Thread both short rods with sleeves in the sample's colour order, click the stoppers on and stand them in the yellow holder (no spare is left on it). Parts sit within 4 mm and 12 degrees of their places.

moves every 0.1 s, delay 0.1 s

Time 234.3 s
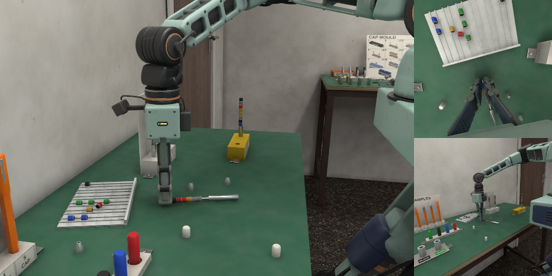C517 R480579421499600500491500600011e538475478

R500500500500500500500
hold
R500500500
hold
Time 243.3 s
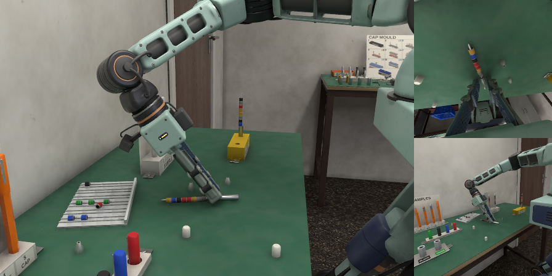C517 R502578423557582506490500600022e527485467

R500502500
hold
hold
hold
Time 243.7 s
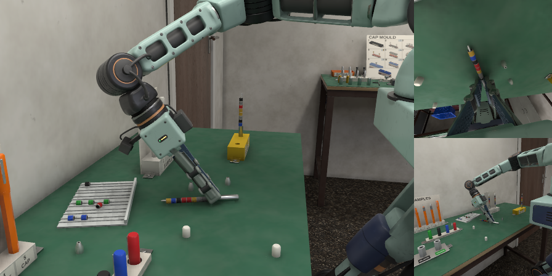C517 R502579422557582505490500600011e526486467

hold
R500498501
R501485503500502501500
R502470505500504503500
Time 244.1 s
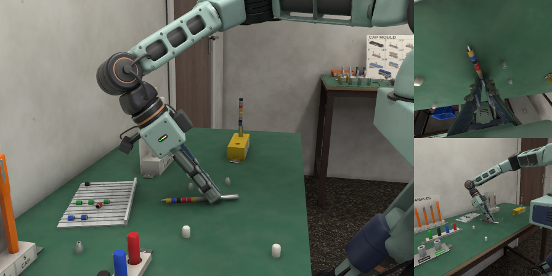C517 R502578422557582506490500600010e526486467

R504465514500511509500
R506468523500518514500
R508472529500522517500
R508476530502523517500e561466535
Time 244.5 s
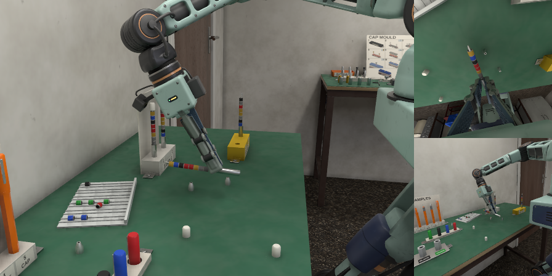C517 R504564430543590496510500599010e539473478

R508480530504524517500e561467526
R508483531506524517500e559467517
R508486531508523517500e556466508
R508489531510523516500e550466500
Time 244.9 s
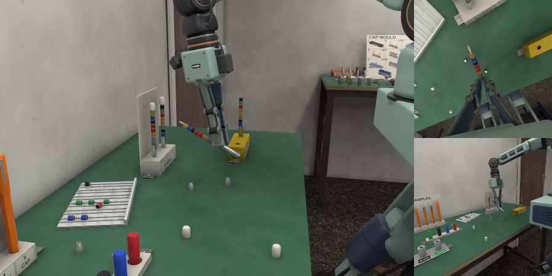C517 R507555443514599493545500589010e565457489

R508492531511523515500e542466493
R508493531513523515500e534466487
R508494531514522514500
R508495531515523512500
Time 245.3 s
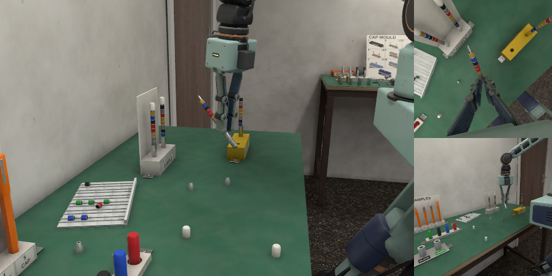C517 R511552457491599510573500569010e585443487

R508495531516523511500
R509496531518523510500e490479477
R510497530518523508500e479489483
R509499531519524507500e470498490
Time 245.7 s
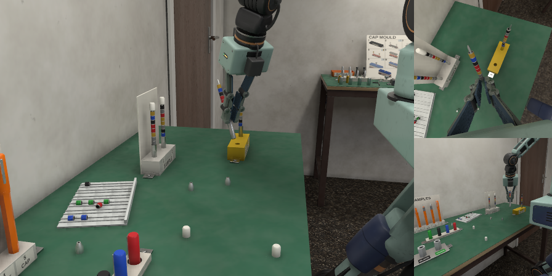C517 R515551470484591538592499540010e586431477

R508502529518523505500e463508496
R508506526517521503500e459516500
R506509520513516501500e464519503
R504510513509510501500e473519505
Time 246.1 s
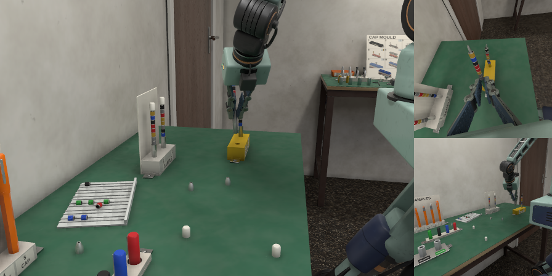C517 R518552482494577564600500509010e572433474

R503508507505505500500
R501504503
R501502500
R501501500
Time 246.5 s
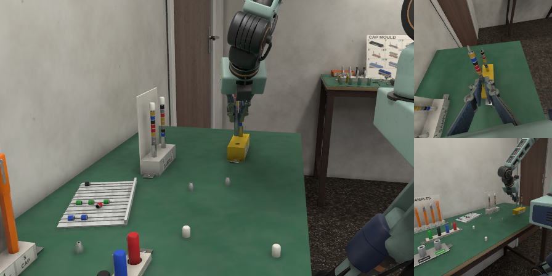C517 R519555485499573568600499503010e565438476

hold
hold
hold
R502509502500500501500
R503517504
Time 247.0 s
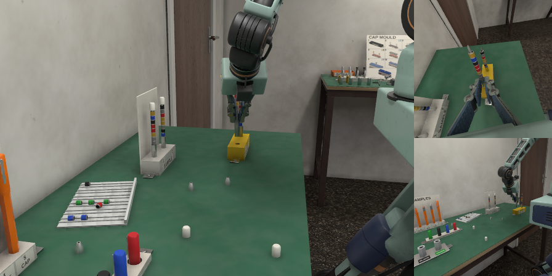C517 R520555485498573568600500503010e565439476

R503516503
R501509502
R500503502
R500501502501501500500
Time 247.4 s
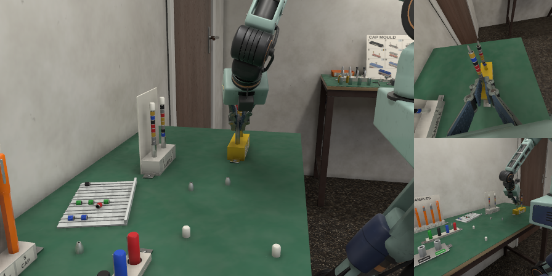C517 R520561487498573568600500503010e562443478

R500501499505501500500
R500502495511500500500
R500503493514500500500e463524492
R500504493513500500500e465526491
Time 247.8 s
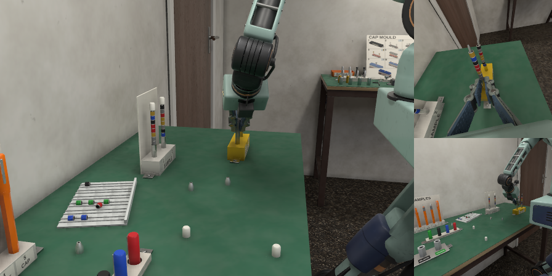C517 R520562486498565576600500502010e556446477

R500505495508500500500e477519494
R500505497503500500500
hold
hold
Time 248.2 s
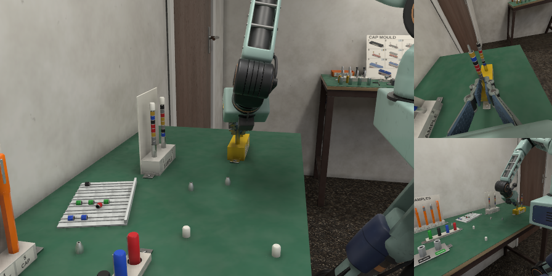C517 R521564484498557582600500502010e546454475

hold
R500506499
R500512499
R500512499
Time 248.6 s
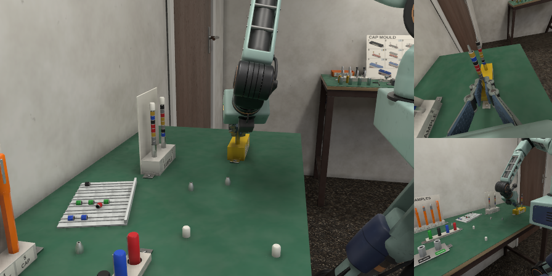C517 R521566484498557582600500502010e545455475

R500509499
R500506499
R500503499499500500515
hold
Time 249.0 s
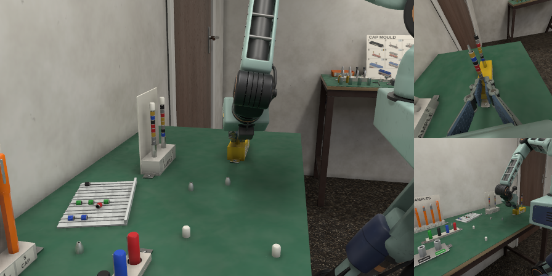C517 R521569484498557582600500502011e543459475

hold
hold
hold
hold
R501490485500500500508
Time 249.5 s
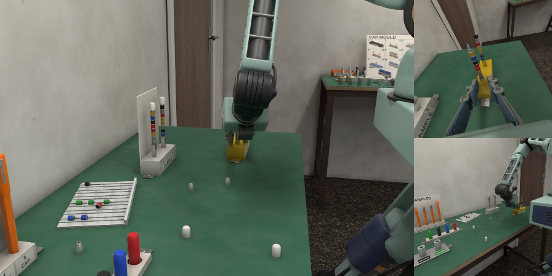C517 R520569484498557582600500502026e543459475

R500480468499499500500e494489488
R493476453494495500500e499482487
R487480445488491499500e505477488
R482487439483488497500e508479492
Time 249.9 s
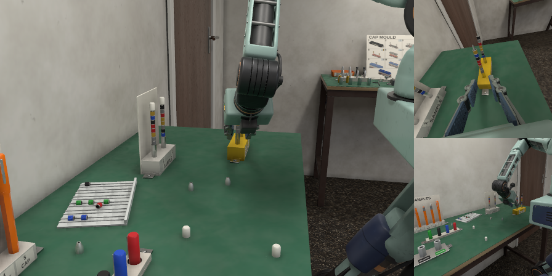C517 R519562471495561579600500506034e542454471

R478494436480486496500e508486497
R477498435479485495500e506494501
R477500435479484494500e503501504
R476501434478484493500e500508506
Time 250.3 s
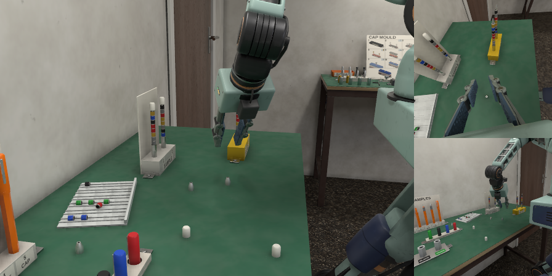C517 R511558445486580558597499525034e545448469

R476501435478484492500e495515507
R476502436479484491500e488523505
R477505436480483489500e482529502
R478513438481484488500e476536498
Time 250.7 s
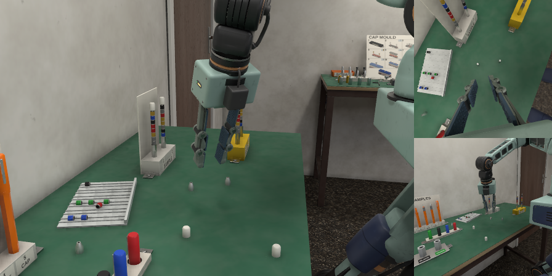C517 R502558420485594532590499544034e542453470

R479519445483486489500e474539494
R484524459487489492500e477536491
R489524474492493496500e484528493
R495516487
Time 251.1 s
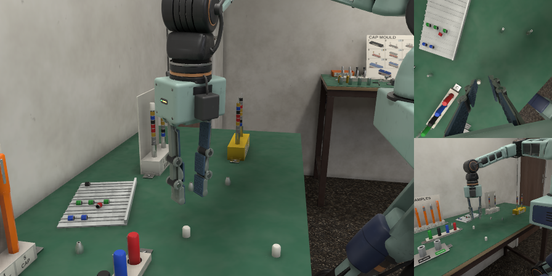C517 R493566394499600503577499564034e531468467

R498506495
R499501498
hold
hold
